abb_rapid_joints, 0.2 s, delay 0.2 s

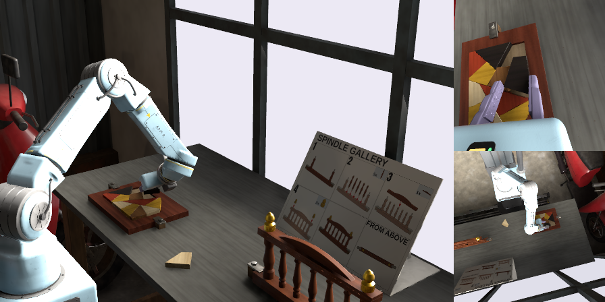R joints -31 53 -24 104 -67 -76 -125, 554 278 60, 0 76 -65, 100 0 0, 45. Torso joints 537. Base. Camera -257 -1257 842, 53 76 -36, 82 -58 -1
MoveAbsJ [-31.5,53.0,-23.8,104.0,-66.7,-76.0,-125.2], vmax, fine, tool0;
g_MoveTo 44.5;
Set_torso [537.1];
Set_base [0.0,0.0,0.0];

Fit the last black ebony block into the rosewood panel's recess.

MoveAbsJ [-30.9,53.8,-23.7,104.7,-66.0,-76.3,-126.8], vmax, fine, tool0;
g_MoveTo 38.5;
Set_base [0.0,0.2,0.0];
